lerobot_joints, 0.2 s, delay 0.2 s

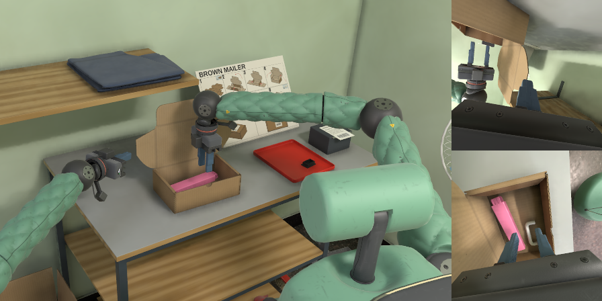R joints 108 22 -103 84 -73 85 -41, 862 -1 110, 0 0 -100, -98 -18 0, 35. L joints 78 61 -74 103 116 -19 149, 897 241 163, 62 -77 -17, 78 63 0, 0. Torso joints 455. Base. Camera -507 529 972, 80 -35 -48, -37 -93 5
{"right_j1.pos": 107.9, "right_j2.pos": 22.2, "right_j3.pos": -103.5, "right_j4.pos": 83.8, "right_j5.pos": -73.5, "right_j6.pos": 85.0, "right_j7.pos": -41.3, "right_grip.pos": 32, "left_j1.pos": 77.9, "left_j2.pos": 60.7, "left_j3.pos": -74.0, "left_j4.pos": 103.2, "left_j5.pos": 115.8, "left_j6.pos": -18.8, "left_j7.pos": 149.0, "left_grip.pos": 0, "t1.pos": 455.4, "forward.pos": 0.0, "left.pos": 0.0, "turn_left.pos": 0.0}

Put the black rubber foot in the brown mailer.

{"right_j1.pos": 108.5, "right_j2.pos": 29.9, "right_j3.pos": -104.1, "right_j4.pos": 86.0, "right_j5.pos": -74.4, "right_j6.pos": 86.1, "right_j7.pos": -48.5, "right_grip.pos": 44, "left_j1.pos": 77.7, "left_j2.pos": 60.8, "left_j3.pos": -73.7, "left_j4.pos": 103.2, "left_j5.pos": 116.0, "left_j6.pos": -18.8, "left_j7.pos": 148.7, "left_grip.pos": 0, "t1.pos": 456.1, "forward.pos": 0.1, "left.pos": 0.0, "turn_left.pos": 0.0}
